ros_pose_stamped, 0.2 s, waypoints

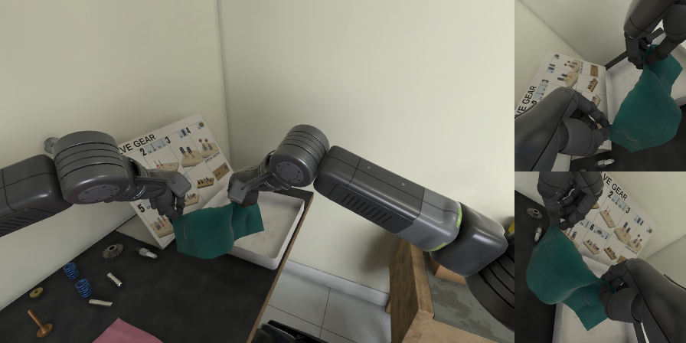R 571 106 178, 16 7 -98, 64 76 16, 0, tips 19 69 109, 20 77 125, 4 70 124, -13 72 122, -28 75 109. L 522 251 193, 16 6 -99, -99 4 -15, 0, tips 18 -45 122, 21 -59 127, 4 -46 121, -12 -48 122, -28 -50 109. Base. Head 9 20. Camera 165 16 502, 87 14 -48, 15 -99 -2
right_pose: {position: {x: 0.5709, y: 0.1056, z: 0.1779}, orientation: {x: 0.344, y: 0.935, z: 0.061, w: 0.063}}
right_gripper: {position: 0.0000}
right_thumb: {thumb_x: 0.0190, thumb_y: 0.0694, thumb_z: 0.1090}
right_index: {index_x: 0.0202, index_y: 0.0771, index_z: 0.1248}
right_middle: {middle_x: 0.0038, middle_y: 0.0700, middle_z: 0.1242}
right_ring: {ring_x: -0.0127, ring_y: 0.0724, ring_z: 0.1217}
right_little: {little_x: -0.0276, little_y: 0.0747, little_z: 0.1094}
left_pose: {position: {x: 0.5225, y: 0.2509, z: 0.1927}, orientation: {x: -0.693, y: 0.716, z: -0.031, w: 0.078}}
left_gripper: {position: 0.0000}
left_thumb: {thumb_x: 0.0176, thumb_y: -0.0454, thumb_z: 0.1223}
left_index: {index_x: 0.0215, index_y: -0.0587, index_z: 0.1266}
left_middle: {middle_x: 0.0039, middle_y: -0.0460, middle_z: 0.1213}
left_ring: {ring_x: -0.0123, ring_y: -0.0476, ring_z: 0.1217}
left_little: {little_x: -0.0275, little_y: -0.0501, little_z: 0.1094}
base: {forward: 0.0000, left: 0.0000, turn_left: 0.000}
head: {pan: 0.148, tilt: 0.351}

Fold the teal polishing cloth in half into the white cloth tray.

right_pose: {position: {x: 0.5783, y: 0.1039, z: 0.1777}, orientation: {x: 0.361, y: 0.928, z: 0.062, w: 0.068}}
right_gripper: {position: 0.0004}
right_thumb: {thumb_x: 0.0200, thumb_y: 0.0758, thumb_z: 0.1058}
right_index: {index_x: 0.0200, index_y: 0.0537, index_z: 0.1189}
right_middle: {middle_x: 0.0041, middle_y: 0.0631, middle_z: 0.1219}
right_little: {little_x: -0.0275, little_y: 0.0746, little_z: 0.1094}
left_pose: {position: {x: 0.5357, y: 0.2494, z: 0.1923}, orientation: {x: -0.680, y: 0.728, z: -0.035, w: 0.081}}
left_thumb: {thumb_x: 0.0215, thumb_y: -0.0819, thumb_z: 0.0981}
left_index: {index_x: 0.0191, index_y: -0.0297, index_z: 0.1128}
left_middle: {middle_x: 0.0052, middle_y: -0.0424, middle_z: 0.1186}
left_ring: {ring_x: -0.0123, ring_y: -0.0475, ring_z: 0.1217}
left_little: {little_x: -0.0271, little_y: -0.0508, little_z: 0.1094}
base: {forward: 0.0001, left: -0.0001, turn_left: 0.000}
